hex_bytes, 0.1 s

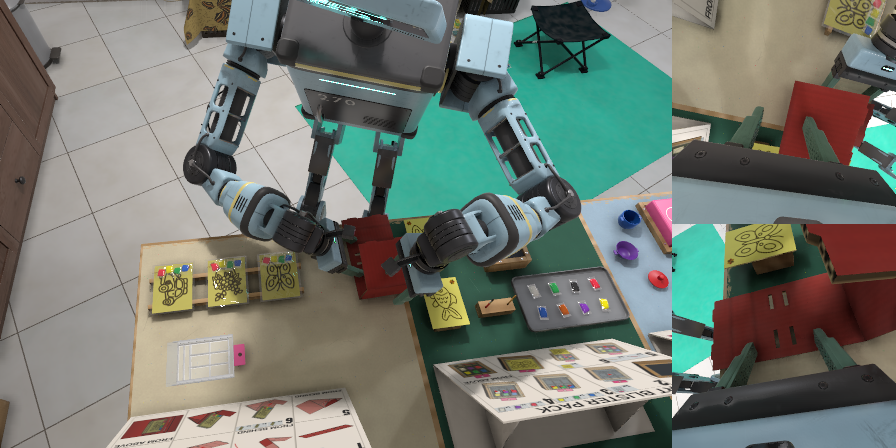R 104 951 497, 68 72 13, 19 0 -98, 80. L 174 839 375, -27 96 -1, -18 -5 98, 56. Base. Camera 969, 5 85 52, 100 -6 0

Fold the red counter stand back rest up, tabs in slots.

80080080080080080045D8008008008008008007DA800800800
